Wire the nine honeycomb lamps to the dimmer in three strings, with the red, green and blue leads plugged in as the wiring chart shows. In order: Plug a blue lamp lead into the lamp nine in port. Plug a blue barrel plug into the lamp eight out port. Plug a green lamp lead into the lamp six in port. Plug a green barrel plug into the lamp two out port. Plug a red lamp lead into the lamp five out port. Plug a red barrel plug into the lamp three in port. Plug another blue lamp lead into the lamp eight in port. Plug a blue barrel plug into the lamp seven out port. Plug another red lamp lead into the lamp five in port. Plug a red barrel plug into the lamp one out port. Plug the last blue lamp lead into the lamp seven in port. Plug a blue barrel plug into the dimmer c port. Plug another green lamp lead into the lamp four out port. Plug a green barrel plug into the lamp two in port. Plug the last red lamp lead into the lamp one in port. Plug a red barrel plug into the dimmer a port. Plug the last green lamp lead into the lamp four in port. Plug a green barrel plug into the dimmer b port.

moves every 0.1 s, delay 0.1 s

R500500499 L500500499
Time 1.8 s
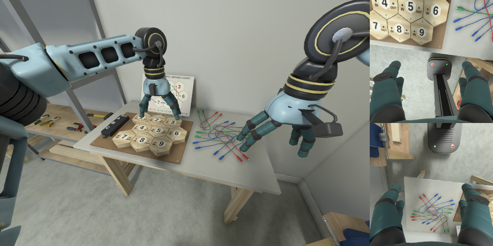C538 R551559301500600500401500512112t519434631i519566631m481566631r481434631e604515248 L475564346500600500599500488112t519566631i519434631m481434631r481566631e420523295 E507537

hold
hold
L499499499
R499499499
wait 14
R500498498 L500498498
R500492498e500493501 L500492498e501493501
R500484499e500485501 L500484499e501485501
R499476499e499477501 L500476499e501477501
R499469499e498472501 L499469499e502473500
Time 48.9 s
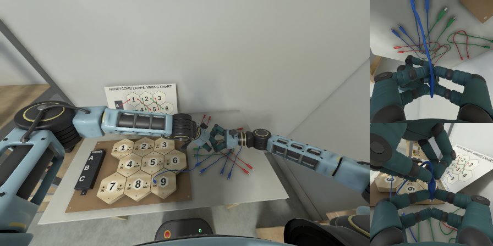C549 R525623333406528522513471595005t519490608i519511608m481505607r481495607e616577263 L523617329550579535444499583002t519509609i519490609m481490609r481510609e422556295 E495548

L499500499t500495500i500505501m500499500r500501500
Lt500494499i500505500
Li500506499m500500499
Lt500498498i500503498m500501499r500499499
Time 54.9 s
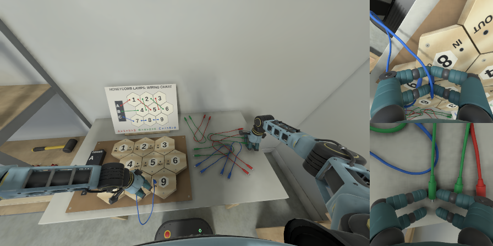C549 R599671354502600500514500599010t519487608i519514608m481514609r481485609e598583285 L450653291515597517424501565000t519504610i519494610m481491608r481508608e378563261 E495548

Rt500499501i500501501m500495501r500504501 L500510500
Rm500495500r500505500 L500512500r500494496
Rm500495500r500505500 L500513500m500506497
Rm500495500r500505500 L500512499
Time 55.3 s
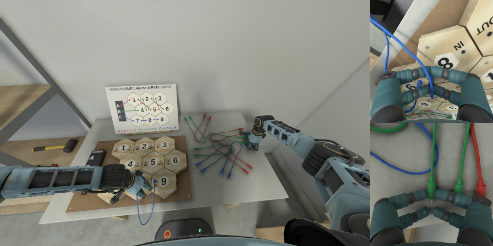C549 R599671354502600500514499599008t519488608i519513608m481509609r481490609e598583285 L450656292516597517424501565000t519504610i519494610m481492607r481509607e379564261 E495548

Rr500505500 L500510499499500500500t500496497i500506496m500503500r500496500
Rt500501500i500498500m500499499r500501499 L500506499r500497501
Rt500503499i500495498m500497497r500503497 L500501499e500505498
Rt500504498i500493496m500494495r500505495 L500497499i500506496
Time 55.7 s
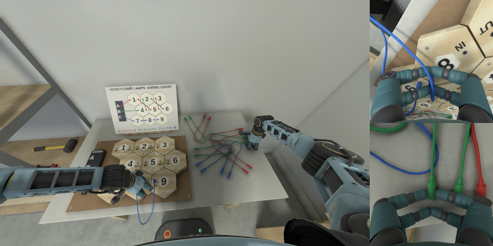C549 R599671354502600500514499599008t519488608i519513608m481506609r481493609e598583285 L450656292516597517424501565000t519504610i519493610m481492605r481509605e378565261 E495548

L500495499
Rr500506496 L500495499r500496500
Li500507495m500504498r500495498
Lt500495496m500505497r500494497
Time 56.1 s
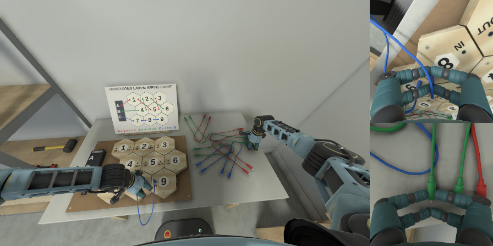C549 R599671354502600500514500599006t519489607i519512607m481505608r481493608e598583285 L450655291516597516424502565000t519504610i519493610m481491608r481509608e378565260 E495548

Lt500494496i500508494m500506496r500494496
Li500509494m500507496r500493496
hold
R500499499t500506497i500491495m500492493r500508494 Lt500497499i500506497m500504499r500496499
R500497499t500507496i500489493m500490491r500510492 L500500499t500511512i500492511m500491512r500509512
R500491499m500489491r500511491 Lt500530519i500472519m500475519r500525519
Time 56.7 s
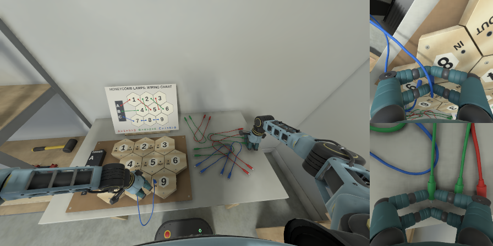C549 R599671354502600500514500599005t519490607i519511607m481505607r481494607e598583284 L450655291516597516424502565000t519506613i519492613m481490612r481510612e378565259 E495548

R500484499t500507495i500488492 Lt500535517i500467517m500470518r500530518
R499473499 L500500499i500473510m500473511
R499463499 L500499499t500514503i500483504r500516505
R498451499501499504500e519479493 L500497499t500509501
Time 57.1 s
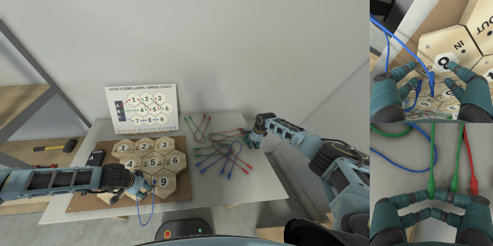C549 R599664354502600500514499599005t519490607i519511608m481504607r481494607e602580282 L450655291516597516424501565064t519540631i519460630m481459630r481539630e378565259 E495548

R497442500502498511500e522475488 L499493499t500507501
R493435500504497516500 L499485499t500503500
R489432501504496519500 L500476499t500499500r500501500
R484432502505496520500 L500469499
